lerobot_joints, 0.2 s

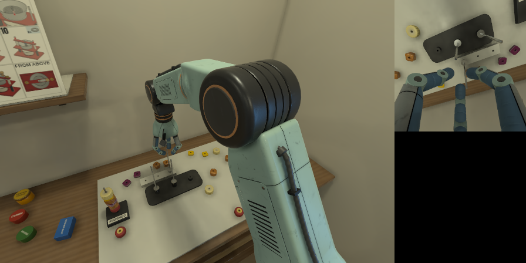R joints -7 24 85 0 66 -32, 533 63 227, 1 0 -100, 78 62 1, 24, tips 0 -20 147, 17 10 146, -17 10 146. Torso joints 309. Base. Camera 47 172 695, 71 -35 -61, -44 -90 0
{"j1.pos": -6.8, "j2.pos": 24.3, "j3.pos": 84.7, "j4.pos": -0.5, "j5.pos": 65.5, "j6.pos": -31.6, "grip.pos": 17, "thumb_x.pos": 0.0, "thumb_y.pos": -20.0, "thumb_z.pos": 146.7, "index_x.pos": 17.4, "index_y.pos": 9.8, "index_z.pos": 146.3, "middle_x.pos": -16.7, "middle_y.pos": 9.8, "middle_z.pos": 146.3, "t1.pos": 309.1, "forward.pos": 0.0, "left.pos": 0.0, "turn_left.pos": 0.0}

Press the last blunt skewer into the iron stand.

{"j1.pos": -6.5, "j2.pos": 26.4, "j3.pos": 81.1, "j4.pos": -0.5, "j5.pos": 66.9, "j6.pos": -22.4, "grip.pos": 17, "thumb_x.pos": 0.0, "thumb_y.pos": -20.4, "thumb_z.pos": 146.4, "index_x.pos": 17.6, "index_y.pos": 9.8, "index_z.pos": 146.2, "middle_x.pos": -17.6, "middle_y.pos": 10.1, "middle_z.pos": 146.1, "t1.pos": 309.1, "forward.pos": -0.2, "left.pos": 0.0, "turn_left.pos": 0.0}
